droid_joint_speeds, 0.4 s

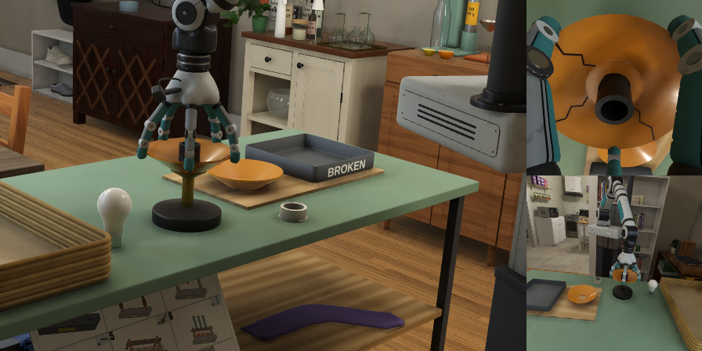R joints -45 50 83 0 46 63, 493 443 138, 0 0 -100, 95 -31 0, 157, tips 0 -88 147, 84 -28 146, 51 70 147, -50 69 147, -81 -27 146. Torso joints 796. Camera -991 922 554, 88 -37 -28, -37 -93 7

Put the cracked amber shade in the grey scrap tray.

[0.00, -0.13, 0.02, 0.00, 0.11, 0.00, 0.10, 0.000, 0.000, 0.000, 0.000, 0.000, 0.000, 0.000, 0.000, 0.000, 0.000, 0.000, 0.000, 0.000, 0.000, 0.000, 0.000]
